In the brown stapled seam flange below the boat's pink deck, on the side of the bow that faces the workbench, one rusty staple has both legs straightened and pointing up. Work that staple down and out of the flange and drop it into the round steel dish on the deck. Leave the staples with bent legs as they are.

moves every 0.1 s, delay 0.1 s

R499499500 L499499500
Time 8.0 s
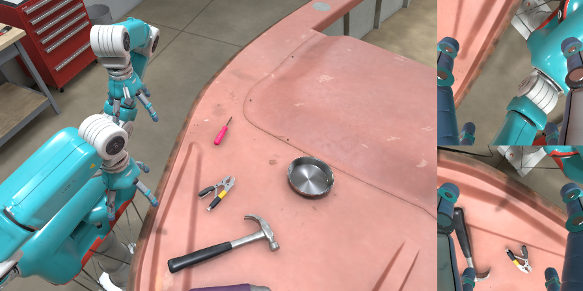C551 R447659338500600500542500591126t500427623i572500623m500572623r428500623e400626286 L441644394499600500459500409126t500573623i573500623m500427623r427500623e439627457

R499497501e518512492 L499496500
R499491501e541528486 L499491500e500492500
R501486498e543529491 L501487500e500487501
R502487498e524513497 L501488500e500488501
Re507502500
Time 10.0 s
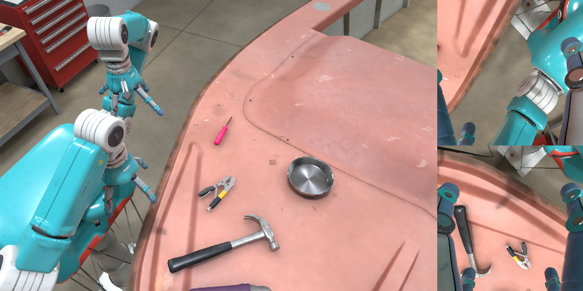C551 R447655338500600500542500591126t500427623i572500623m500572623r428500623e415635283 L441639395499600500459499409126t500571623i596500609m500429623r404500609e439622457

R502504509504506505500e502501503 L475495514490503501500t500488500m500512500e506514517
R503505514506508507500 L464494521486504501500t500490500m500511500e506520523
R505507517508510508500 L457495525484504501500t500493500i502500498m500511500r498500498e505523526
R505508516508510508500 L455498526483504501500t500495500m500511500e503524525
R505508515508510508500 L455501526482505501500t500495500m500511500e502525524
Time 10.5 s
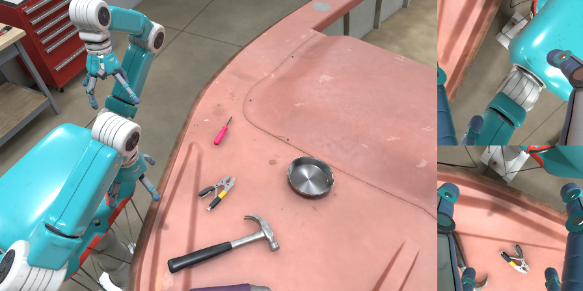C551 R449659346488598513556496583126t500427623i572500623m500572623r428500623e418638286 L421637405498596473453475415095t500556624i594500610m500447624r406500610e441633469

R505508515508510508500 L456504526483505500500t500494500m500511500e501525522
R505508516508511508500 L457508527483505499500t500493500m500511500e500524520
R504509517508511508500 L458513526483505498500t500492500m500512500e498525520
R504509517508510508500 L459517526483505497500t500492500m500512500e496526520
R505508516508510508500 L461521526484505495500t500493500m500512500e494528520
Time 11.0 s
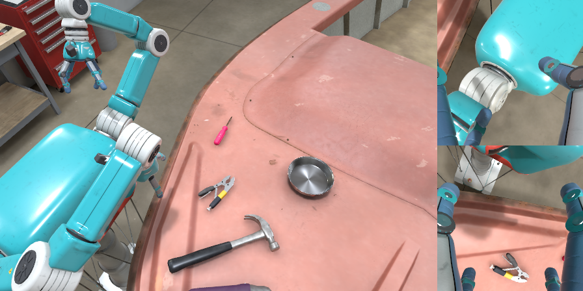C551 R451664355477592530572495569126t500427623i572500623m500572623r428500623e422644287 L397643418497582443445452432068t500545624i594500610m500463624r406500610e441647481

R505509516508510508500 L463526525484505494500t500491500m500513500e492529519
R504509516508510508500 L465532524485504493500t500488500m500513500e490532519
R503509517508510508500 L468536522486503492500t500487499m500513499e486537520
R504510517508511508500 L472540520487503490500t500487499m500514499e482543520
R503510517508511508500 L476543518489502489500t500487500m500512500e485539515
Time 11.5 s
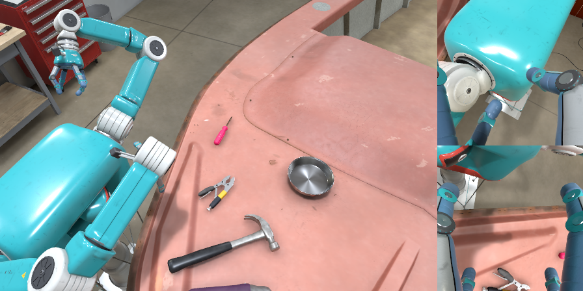C551 R454669365471582549585499553126t500427623i572500623m500572623r428500623e426651286 L379661429505563423432445451033t500528623i594500610m500482623r406500610e434666492

R503510517508510508500 L480546516491501489500t500488500m500505500e491532509
R504511517509510508500 L485548513492500488500t500488500m500505500
R504512517509510508500 L489549511493498488500t500495499m500504498
R503511518508510508500 L493550509494497488500t500493496i501500499m500515493r499500499
R502512519508510508500 L497551506496496487500t500496500i502500498m500501500r498500498e494520503
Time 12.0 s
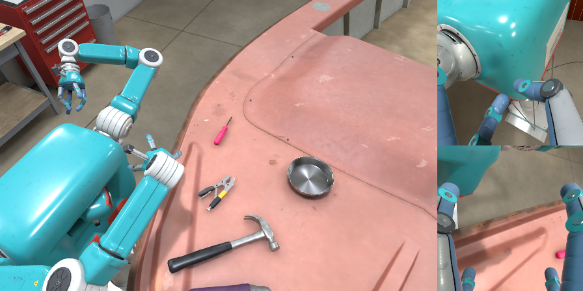C551 R455676375470568567593506535126t500427623i572500623m500572623r428500623e430660284 L372688436519548414421455457008t500513622i594500610m500493622r406500610e430681495

R501513519508510508500e507521497 L501551505497495486500t500494498i501500499m500508496r499500499e493513502
R501514519508511508500 L505550503498494486500t500486492i499500501m500517487r501500501e492509502
R501515520508511508500 L509550500498494486500t500499501i503500498m500495502r497500498e491510502
R500516522508510508500 L515548498499492486500t500502501i502500498m500497502r498500498e490513501
R498520525508510508500 L519547497499490486500i500500499r500500499e487515501
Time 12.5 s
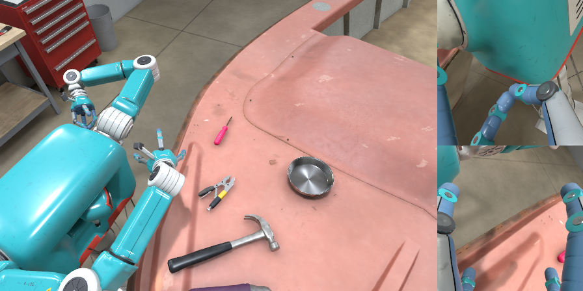C551 R456684387475553581597518518126t500427623i572500623m500572623r428500623e433671283 L376716437541535416418475449000t500509622i594500611m500495621r406500611e425689496

R493524527506508506500 L523544494499489486500t500502501i503500498m500496502r497500498e487512501
R489529527504506505500 L528539492499489486500t500496498i502500498m500505497r498500498e489514500
R485529526 L532532492499488487500t500490495i501500500m500512492r499500500e492512500
R482531524501501501500 L535527490498488487500t500489494i497500503m500515490r503500503e493514499
R479531522 L539520489498487487500t500495498i493500505m500507496r507500505e495511499
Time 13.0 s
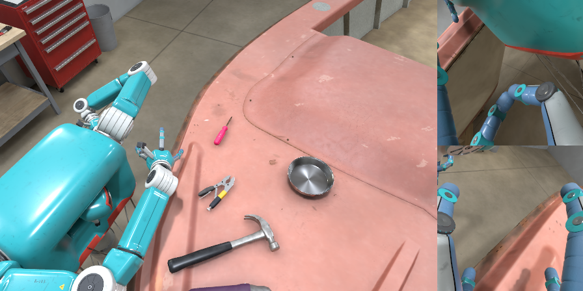C551 R449700402479545587596525511126t500427623i572500623m500572623r428500623e435680287 L393736433566519427427494432000t500506620i592500613m500497619r408500613e419696496

R478530518 L542514488496487488500t500504503i505500496m500492504r495500496e496508499
R481526513 L544506488495487490500e499505499
R484521510 L545499488494487490500e503506499
R488515506 L539494490494489492500
R492509504 L529493493495492494500
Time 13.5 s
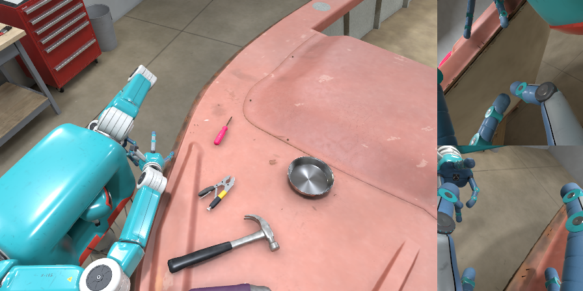C551 R439713408479545587596524511126t500427623i572500623m500572623r428500623e435684291 L417739428583498445445500417006t500510623i596500609m500490623r404500609e420700495

R496503502 L515495497m500500501
hold
L499499500500500500500m500501500
hold
hold
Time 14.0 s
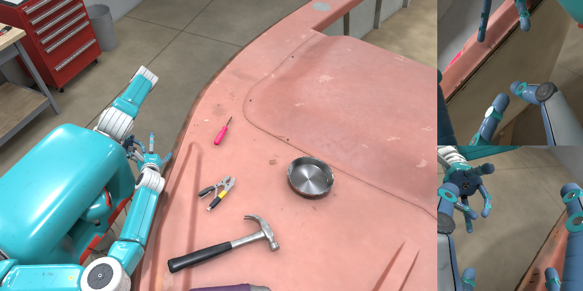C551 R438715409479545587596524511126t500427623i572500623m500572623r428500623e436684292 L421738427585495448448500415007t500510623i596500609m500490624r404500609e421700495

R500499500
hold
L499498500
R499498500
hold
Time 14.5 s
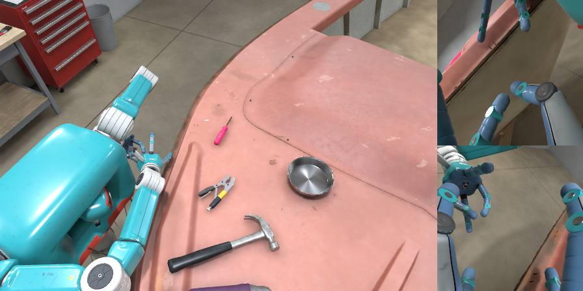C551 R438714409479545587596524511126t500427623i572500623m500572623r428500623e436684292 L421738427585495448448500415006t500510623i596500609m500490623r404500609e421700495

hold
hold
R498502501
R497505501500501500500
R497506501
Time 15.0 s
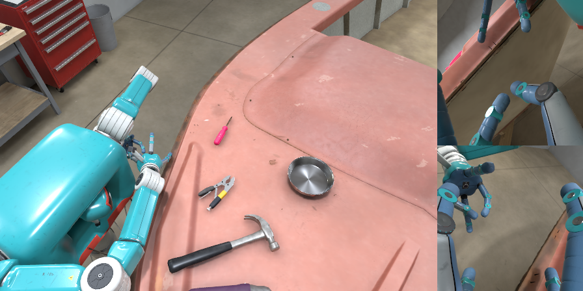C551 R437716409479545587596525510126t500427623i572500623m500572623r428500623e436684292 L421738427585495448448500415006t500510623i596500609m500490623r404500609e421700495

R498505501
R499505500
R499505500
R499505500
R499505500
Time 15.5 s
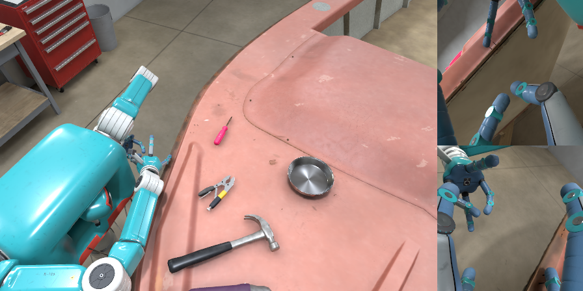C551 R437718409480545587597524510126t500427623i572500623m500572623r428500623e436685292 L421738427585495448448500415006t500510623i596500609m500490623r404500609e421700495

hold
hold
R501503499499500501500m500503499
hold
R500502500m500505498
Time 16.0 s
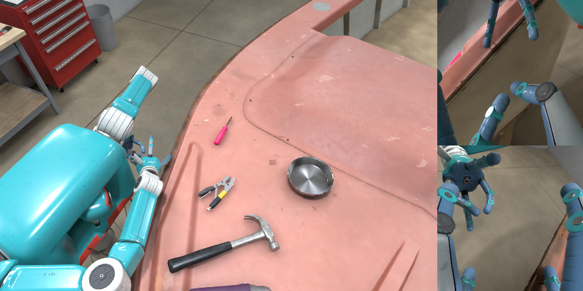C551 R437719409480545587597522510126t500427623i572500623m500570624r428500623e436686292 L421738427585495448448500415006t500510623i596500609m500490623r404500609e421700495

R501497500
R502493499m500505498
R503493499m500505498
Rm500501499
R500501500m500499500
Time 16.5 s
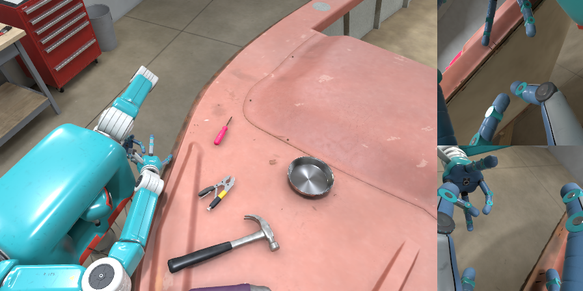C551 R438717409480545587597524510126t500427623i572500623m500575622r428500623e436685292 L421738427585495448448500415006t500510623i596500609m500490623r404500609e421700495

R500504501m500498501
R500506501
R500506500
R499508500
R498508501m500497501
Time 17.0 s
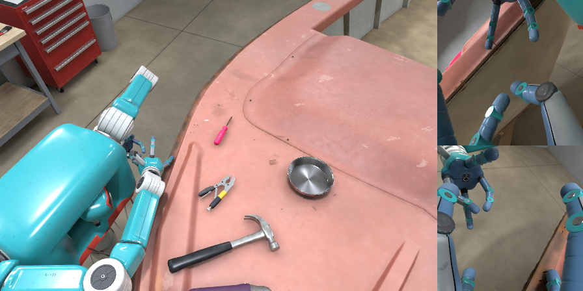C551 R438721409480545587597524510126t500427623i572500623m500575622r428500623e436687292 L421738427585495448448500415006t500510623i596500609m500490623r404500609e421700495

R498508501m500496502
R498511501
R499513501m500496502
R499514501m500495502
R498514502
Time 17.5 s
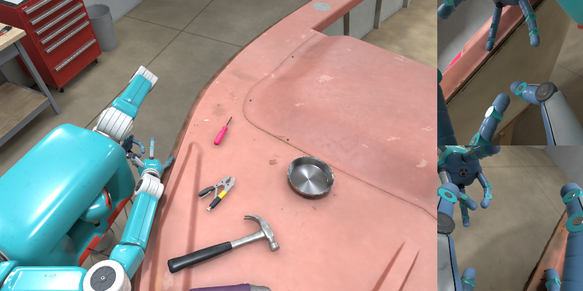C551 R438722409483544588598518510126t500427623i572500623m500573623r428500623e436688291 L420738427585495448448500415006t500510623i596500609m500490623r404500609e420700495

R498513502
hold
Rm500496501
L499500502
R499507501 L488503506500504499500
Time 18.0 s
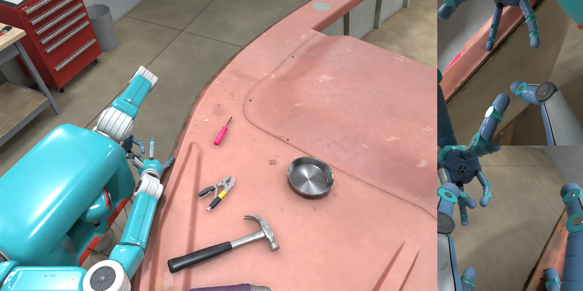C551 R438722409484544588598517510126t500427623i572500623m500573623r428500623e436688291 L420738427585495448448500415006t500510623i596500609m500490623r404500609e420700495

R499501501 L475504511499509498500
R500495501m500496502 L463499514499513498500
R501490501 L455491514499515499500
R500482500e500492501 L454479513499514501500e496497500
R499477499m500498501e500486499 L459469510498512502500e494484503
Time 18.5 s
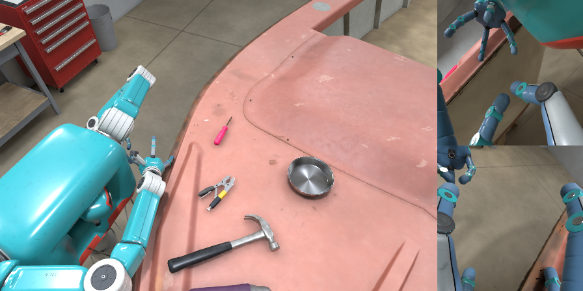C551 R439718409480545587597523510126t500427623i572500623m500570624r428500623e436686292 L400734433571492430430500429006t500510623i596500609m500490623r404500609e418699496

R505475496m500501500e499488496 L466461507499509503500
R511475492m500503499e499493493 L471455504499506504500
R516470487e499491492 L477450501499503504500
R518465482 L482449499499501504500
R517463478 L487447498499500504500
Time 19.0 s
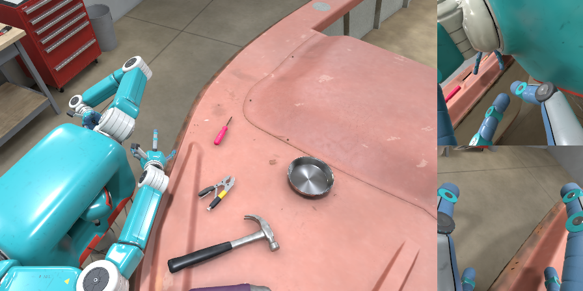C551 R446702404480545587597524510126t500427623i572500623m500572624r428500623e435679288 L385710434564496423423493436006t500510623i596500609m500490623r404500609e415687497

R514464475 L491446497500499504500
R512464474 L496446495500497504500
R511465473 L500446494499496503500
R507466471501501499500e493485479 L502446494499495502500
R503466470501502499500e491484476 L505447494500495502500
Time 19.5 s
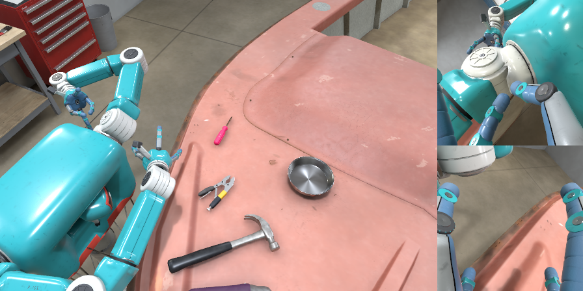C551 R453683389481545587597524509126t500427623i572500623m500572623r428500623e432672278 L383680432569501427428487432006t500510623i596500609m500490623r404500609e414677496

R498466468501503499500e489484473 L508447493500494502500
R495468467501504499500e486485470 L511448493500494501500
R492470467502505498500e483485468 L514449493500494500500
R489470467502506498500 L516449492500493500500
R486471467502506498500 L518450492500493500500
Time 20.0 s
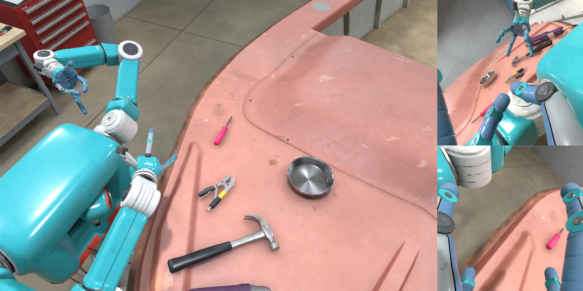C551 R450666370490543590598521501126t500427623i572500623m500572623r428500623e424664261 L391651428577504436437486423006t500510623i596500609m500490623r404500609e411670495

R484472467502506498500 L520451492500494499500
R482473467502507497500 L522451492500494498500
R480474468503507497500e474496469 L524452492500494498500
R477476468503506498500e474500471 L526454492500494498500
R476477469502506498500 L527455492501494497500
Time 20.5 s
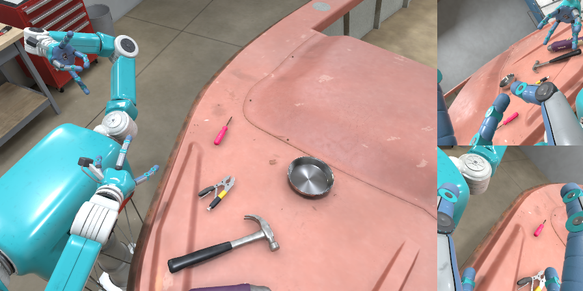C551 R441651352504538592598516489126t500427623i572500623m500572623r428500623e410660243 L405625424584503446447488416006t500510623i596500609m500490623r404500609e407662492

R473478470501506498500 L528455492501495496500
R470480472501505499500 L529456492501495496500
R468482474501503499500e473504479 L531458492501495496500
R466483475501502499500e475508481 L532458492502496496500
R464486476501502499500e476510483 L534459492502497496500
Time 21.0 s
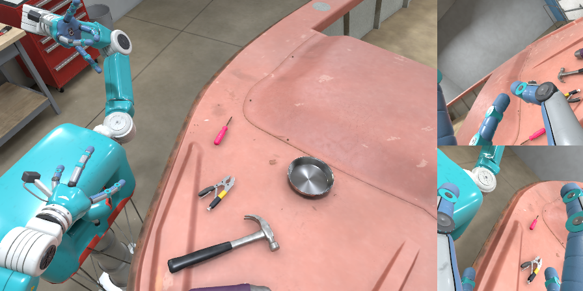C551 R424641336513536593597514481126t500427623i572500623m500572623r428500623e393659230 L422601420589499454454494411006t500510623i596500609m500490623r404500609e403653487

R463488479e481511486 L533461493502497496500e504481489
R468490484500501500500e489511491 L528466494502498496500e507483490
R475493489e495510494 L522474496501499496500
R486496495 L512486498
R495498499
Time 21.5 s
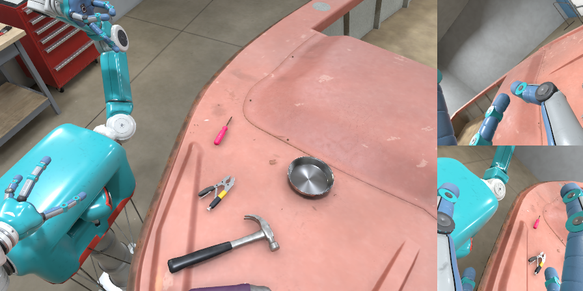C551 R410636327515535592597514479126t500427623i572500623m500572623r428500623e387664225 L436586417590495457457500410006t500510623i596500609m500490623r404500609e405645482

L499499501
hold
hold
R500501500 L500501500
R500505500e504509501 L500505500e498506500
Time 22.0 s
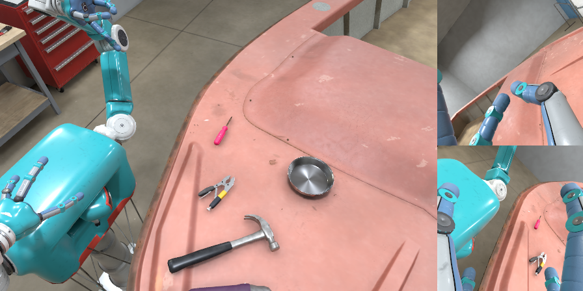C551 R409637328515535592597514479126t500427623i572500623m500572623r428500623e387664225 L436586417590495457457500410006t500510623i596500609m500490623r404500609e405645483

R500509500e507515502 L499510500e497512499
R500513500e506518502 L499513500e497515499
R500516500e505520501 L500516500e498518500
R500520500e504523500 L500520500e500521501
R499523500e503526500 L499523500e501523502
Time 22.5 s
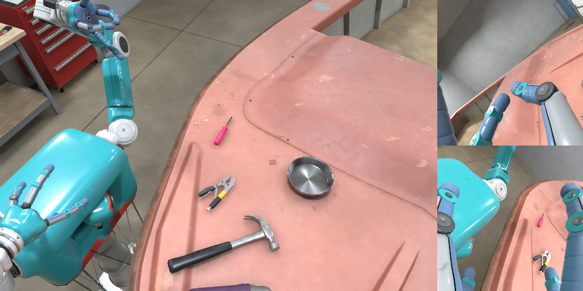C551 R410647327515535592597514479126t500427623i572500623m500572623r428500623e390675226 L436597417590495457457500410006t500510623i596500609m500490623r404500609e404654483

R499524501e503526500 L499524500e501523502
R500522501e503524500 L499522500e500522501
R500519500e502522500 L500520501e500521500
R500518500e502522500 L500519500e499520500
R500519500e502522500 L500519500e500520500
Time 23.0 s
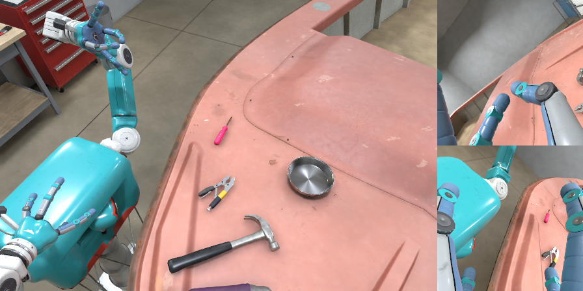C551 R410658328515535592597514479126t500427623i572500623m500572623r428500623e391688226 L436608417590495457457500410006t500510623i596500609m500490623r404500609e404667483

R499519500e502521500 L499518500e499520499
R499519500e502522500 L499519500e499520499
R500520500e502522500 L500520500e500521500
R500519500e502522500 L500519501e500520500
R500518500e502521501 L500518500e500519499
